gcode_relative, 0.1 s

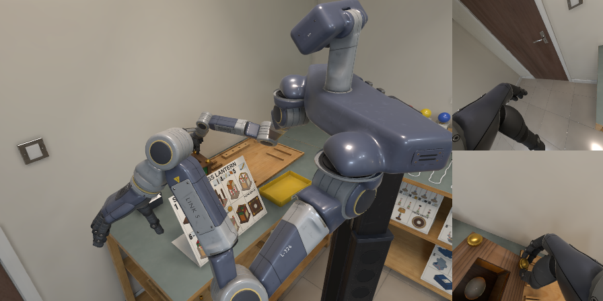R 450 -653 209, 0 0 -100, 45 -89 0, 18, tips 14 30 124, 24 63 125, 6 61 124, -10 41 57, -22 41 51. L 535 210 504, 0 0 -100, -100 0 0, 96, tips 15 12 123, 21 -106 124, 4 -106 125, -13 -107 122, -28 -104 102. Base. Camera 338 689 963, -3 -87 -49, -100 6 -4

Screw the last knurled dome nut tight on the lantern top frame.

T1 G91 G1 X-0.7 Y-0.4 Z-0.2 A-0.3 B0.3 C-9.2 S2.4
T1 M100 (ring) 0.0 1.7 -0.5
